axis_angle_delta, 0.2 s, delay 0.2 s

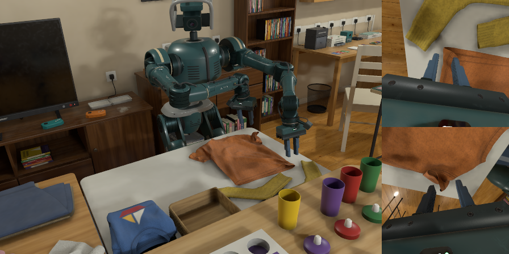R 350 85 872, 2 17 -99, -89 -44 -10, 42. L 620 114 824, 17 0 -98, -13 -99 -2, 28. Base. Camera 1445 -756 1496, -81 41 -42, 47 88 -6

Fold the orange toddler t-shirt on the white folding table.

right position: -0.5 4.9 -1.6; rotation: 0.34 0.62 0.70 1.7
left position: 0.1 -1.2 -1.6; rotation: -0.04 0.14 0.99 3.5
